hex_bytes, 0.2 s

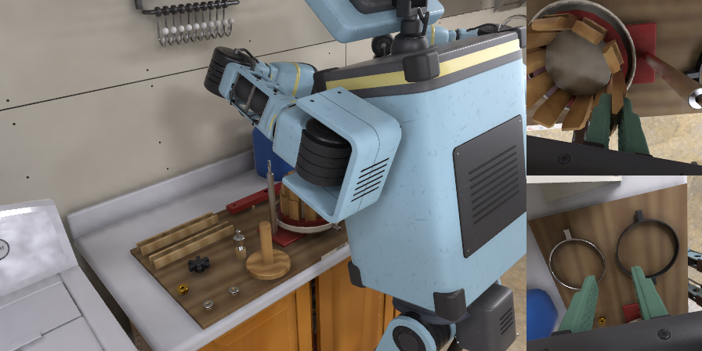R 354 420 1377, 0 100 -1, 64 -1 -77, 38. L 143 496 1133, 0 100 0, 94 0 35, 10. Base. Camera 679, -3 42 91, 100 8 0

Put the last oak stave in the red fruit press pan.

800800800800800800A697FE7FD8BB800800800FFF800800800
